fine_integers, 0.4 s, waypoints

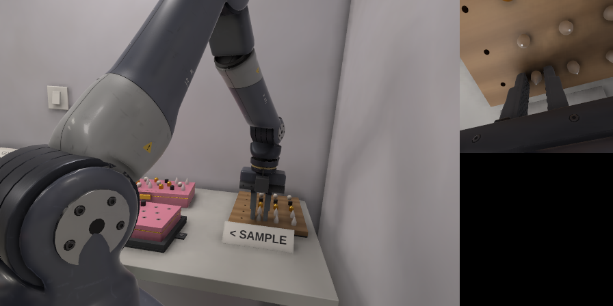R 526 2 891, 1 1 -100, 40 -92 0, 21. Base. Camera -51 -260 1174, 83 52 -19, 54 -84 6
52590,233,89121,-30713,-6391,-110,2145,0,0,0

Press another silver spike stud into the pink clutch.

52578,277,89033,-30801,-6408,-88,45,15,3,3
